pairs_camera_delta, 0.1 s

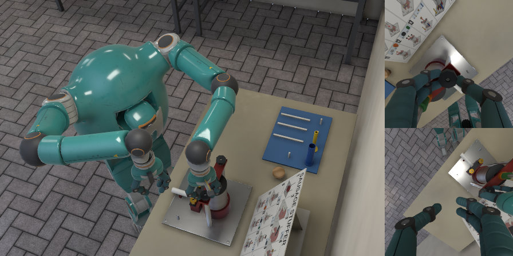R -118 183 1310, 9 62 78, 92 -34 17, 27, tips 0 -22 145, 12 22 147, -12 21 147. L 40 218 1432, 10 63 77, -94 32 -14, 25, tips 0 21 145, 12 -22 146, -12 -20 145. Base. Camera 1463, -10 -63 -77

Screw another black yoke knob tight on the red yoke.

R: position x=+0 y=+0 z=+0 grip=+1 thumb thumb_x=+0 thumb_y=+0 thumb_z=+0 index index_x=+0 index_y=+0 index_z=+0 middle middle_x=+0 middle_y=+1 middle_z=+0 | L: position x=+0 y=+0 z=-2 rotation rx=-0.2 ry=-0.2 rz=-0.2 grip=+2 thumb thumb_x=+0 thumb_y=+2 thumb_z=+0 index index_x=+0 index_y=-2 index_z=+0 middle middle_x=+0 middle_y=-2 middle_z=+0 | base forward=+0 left=+0 turn_left=+0.0
